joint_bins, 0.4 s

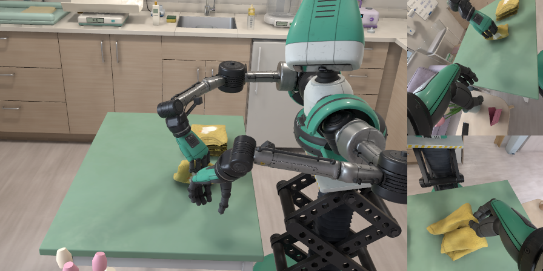R joints 102 -2 -94 58 118 -98 -71, 458 62 103, -1 -40 -92, -73 63 -26, 0, tips 22 47 121, 19 61 126, 4 53 123, -13 52 122, -28 54 109. L joints 67 105 -49 110 126 -67 -46, 411 397 187, -1 0 -100, -64 77 0, 39, tips 15 -20 124, 21 -74 125, 4 -74 125, -12 -75 122, -27 -76 109. Torso joints 195. Base. Camera 439 1315 850, 0 -89 -46, -100 -2 3

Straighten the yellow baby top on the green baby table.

117 102 122 95 120 127 120 0 128 128 128 128 128 128 128 128 128 128 128 128 128 128 128 128 128 128 128 128 128 128 104 128 128 128 128 128 128 128 128 128 128 128 128 128 128 128 128 128 128 128
